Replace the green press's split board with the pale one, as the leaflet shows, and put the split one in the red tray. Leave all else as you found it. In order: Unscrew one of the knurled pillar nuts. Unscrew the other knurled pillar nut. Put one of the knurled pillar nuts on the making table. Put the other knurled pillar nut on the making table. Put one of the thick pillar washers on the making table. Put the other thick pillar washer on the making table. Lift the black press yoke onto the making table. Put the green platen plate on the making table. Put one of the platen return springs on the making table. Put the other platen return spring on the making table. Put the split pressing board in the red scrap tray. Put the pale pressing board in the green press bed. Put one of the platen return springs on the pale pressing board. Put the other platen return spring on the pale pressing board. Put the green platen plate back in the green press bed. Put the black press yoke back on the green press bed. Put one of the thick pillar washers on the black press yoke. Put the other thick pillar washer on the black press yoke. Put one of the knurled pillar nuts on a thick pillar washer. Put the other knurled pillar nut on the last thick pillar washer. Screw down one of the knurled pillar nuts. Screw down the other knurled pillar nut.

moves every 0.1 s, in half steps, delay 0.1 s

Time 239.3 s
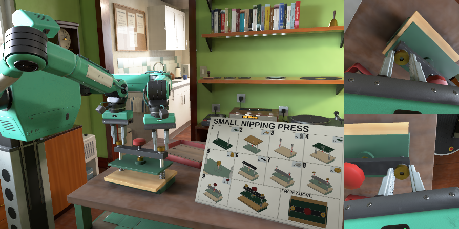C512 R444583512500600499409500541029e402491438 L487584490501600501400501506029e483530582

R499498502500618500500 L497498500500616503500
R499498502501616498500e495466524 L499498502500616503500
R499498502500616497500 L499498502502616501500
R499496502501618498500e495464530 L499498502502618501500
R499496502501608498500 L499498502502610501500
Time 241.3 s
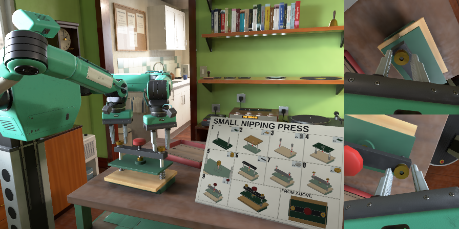C512 R444583512500600499401500490038e402494436 L487584490500600501411501455038e483530583

R498500499500384500500 L497498500500384497500
R497500500498384499500e504526490 L497498500500384497500
R496498502498400499486 L497498500500400500486
R496498502500484500500e502504501 L497498500500484500500
R497498500500570500500 L497498500500570500500
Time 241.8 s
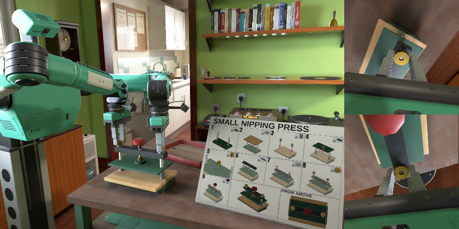C512 R444583513500600499452499412029e403501433 L487584490500600501486501401030e483530582

R498498499500610500500e498480509 L497498500500612500500
R498498499501618498494 L497498500502618501500
R498498499501618498500e498474511 L497498500502616501500e498494496
R497498500501620498500 L497498500502618501500
R497498500500618500500e498472517 L497498500500618500500
